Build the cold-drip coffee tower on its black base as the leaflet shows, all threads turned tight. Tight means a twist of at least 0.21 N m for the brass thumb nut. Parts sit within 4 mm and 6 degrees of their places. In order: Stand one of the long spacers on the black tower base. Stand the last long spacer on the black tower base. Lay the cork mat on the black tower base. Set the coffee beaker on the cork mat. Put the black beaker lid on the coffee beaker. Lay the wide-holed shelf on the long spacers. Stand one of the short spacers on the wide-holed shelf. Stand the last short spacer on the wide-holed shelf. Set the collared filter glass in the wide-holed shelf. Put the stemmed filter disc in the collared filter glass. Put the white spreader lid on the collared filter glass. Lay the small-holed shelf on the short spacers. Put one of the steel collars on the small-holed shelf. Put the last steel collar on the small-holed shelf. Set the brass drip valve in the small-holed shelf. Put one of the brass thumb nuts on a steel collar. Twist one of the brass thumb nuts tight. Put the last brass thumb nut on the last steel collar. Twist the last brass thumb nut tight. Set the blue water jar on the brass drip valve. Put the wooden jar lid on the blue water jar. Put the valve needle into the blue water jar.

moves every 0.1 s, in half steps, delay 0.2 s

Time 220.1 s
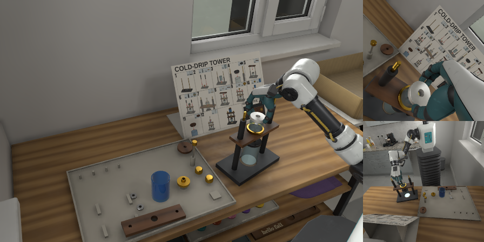C536 R567646467500600500438500579045t516517624i524578625m507577625r490543556l478542551e632641403

R499502498
R499506498
R499508498
R498508496
R498508496
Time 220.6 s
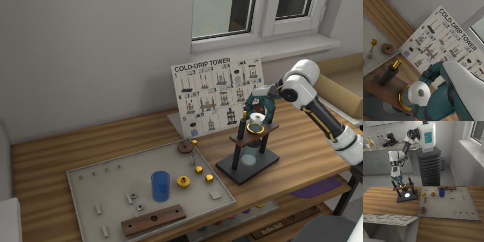C536 R567647468500600500437500578045t516517624i524578625m507577625r490543556l478542551e632641403

R498506496
R499502498
hold
hold
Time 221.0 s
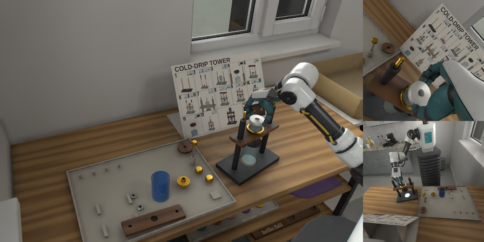C536 R567649467500600500437500578045t516517624i524578625m507577625r490543556l478542551e632642401

R499498498t500506500i499497500m500497500
Rt500499500i500499500m500499500
R499496498t500498500i500502500m500502500
R499494498t500496500i500504500m500504500
R499482498t500491500i500509500m500510500r500499502l500499501
R498468496t500492500i500507500m500508500r500500504l501497503
R498450496t500495500i500504500r500499504l501498505
R498436496m500501500r500497504
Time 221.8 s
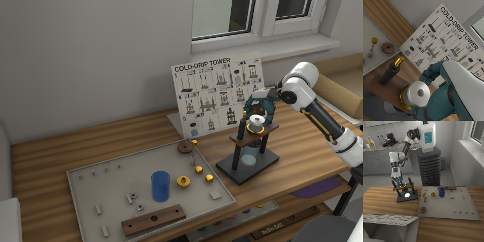C536 R567648468500600500438500578055t515512624i524583626m507582626r490543556l478541551e632641402

R499422498r500497504l500500502
R499418498r500499504l500501503
R499424498r500501503
R498440496r500500502l500500502
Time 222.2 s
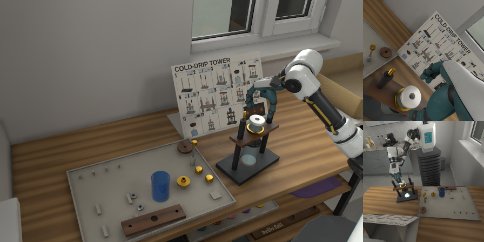C536 R567639467500600500438500578065t515507624i524587626m507587626r490541561l479539555e630637407

R499464498r500500502l500500501
R499484498
Rl501500501
hold
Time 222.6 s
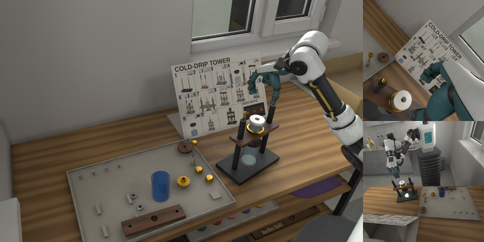C536 R567626467500600500438500578065t515507624i524587626m507587626r490540565l478540558e627633412

hold
R498496496l500499501
hold
R497496495
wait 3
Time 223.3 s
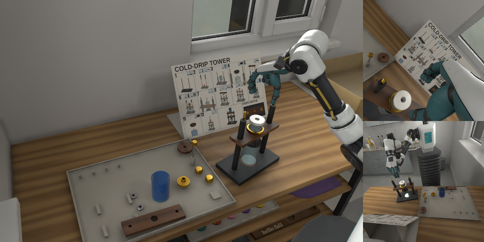C536 R567626467500600500437500578065t515507624i524587626m507587626r490540566l479539560e627633412

B499500504
B495500514
R498496496 B489501528
B483501543
B478501556
